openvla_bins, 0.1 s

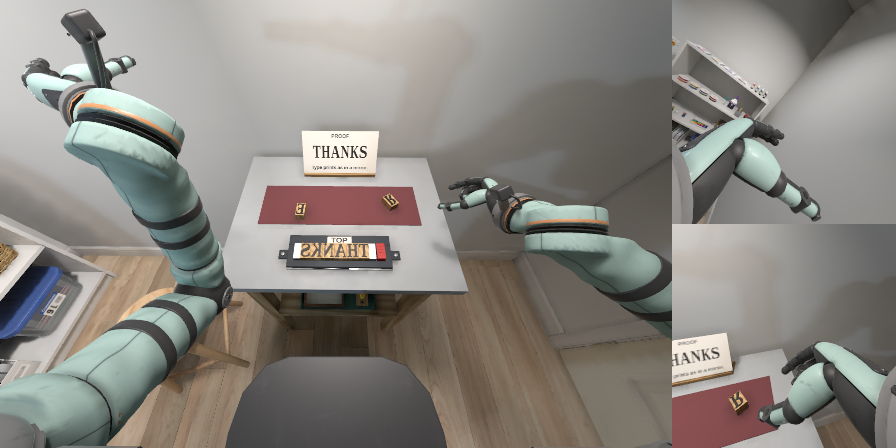R 238 -59 472, -61 2 79, 57 -68 46, 33, tips 12 8 105, 12 71 106, 6 37 62. L -334 -212 300, -21 -80 57, 98 -18 12, 81, tips 13 10 103, 18 -89 104, 3 -89 105. Base. Head 0 45. Camera 500, 0 -56 -83

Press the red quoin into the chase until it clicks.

done
